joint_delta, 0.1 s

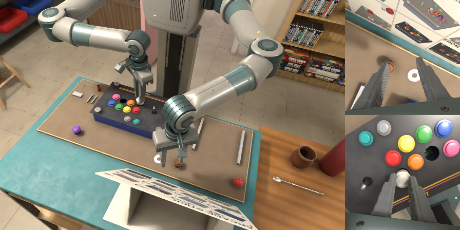R joints 83 14 -85 108 -96 95 -52, 513 24 111, 0 0 -100, -58 -81 0, 23. L joints 92 30 -98 69 -86 84 -106, 747 246 111, 0 0 -100, 59 -81 0, 52. Torso joints 710. Base. Camera 1128 320 825, -62 -15 -77, -32 94 8

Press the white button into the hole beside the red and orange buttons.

R488502491500485491498477 B500500500
